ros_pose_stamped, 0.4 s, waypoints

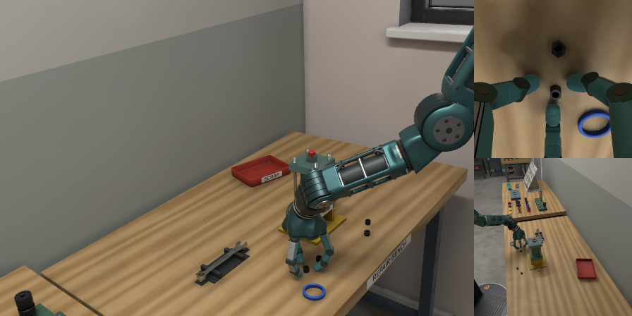R 318 323 16, 0 0 -100, -100 0 0, 36, tips 0 -26 152, 23 13 152, -23 13 153. Base. Camera -562 748 729, 87 -28 -41, -33 -94 -7
pose: {position: {x: 0.3184, y: 0.3232, z: 0.0164}, orientation: {x: -0.707, y: 0.707, z: 0.000, w: 0.000}}
gripper: {position: 0.0360}
thumb: {thumb_x: 0.0000, thumb_y: -0.0262, thumb_z: 0.1523}
index: {index_x: 0.0230, index_y: 0.0133, index_z: 0.1522}
middle: {middle_x: -0.0226, middle_y: 0.0131, middle_z: 0.1527}
base: {forward: 0.0000, left: 0.0000, turn_left: 0.000}

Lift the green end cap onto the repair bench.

pose: {position: {x: 0.3708, y: 0.2913, z: 0.1446}, orientation: {x: -0.707, y: 0.707, z: 0.000, w: 0.000}}
thumb: {thumb_x: 0.0000, thumb_y: -0.0257, thumb_z: 0.1523}
index: {index_x: 0.0235, index_y: 0.0134, index_z: 0.1522}
middle: {middle_x: -0.0224, middle_y: 0.0132, middle_z: 0.1528}
base: {forward: 0.0001, left: 0.0000, turn_left: 0.000}
